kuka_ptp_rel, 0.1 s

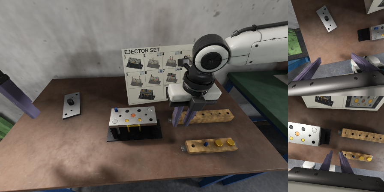R joints 118 36 -114 118 107 -74 71, 382 -134 143, 0 0 -100, 7 -100 0, 30. L joints 122 78 -96 116 -72 110 -139, 346 373 250, 0 0 -100, 0 -100 0, 128. Torso joints 355. Base. Camera 151 0 507, 71 0 -71, 0 -100 0

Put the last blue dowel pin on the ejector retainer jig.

R: PTP_REL {A1 -0.01, A2 4.10, A3 -1.80, A4 2.35, A5 -2.15, A6 0.22, A7 -1.44}
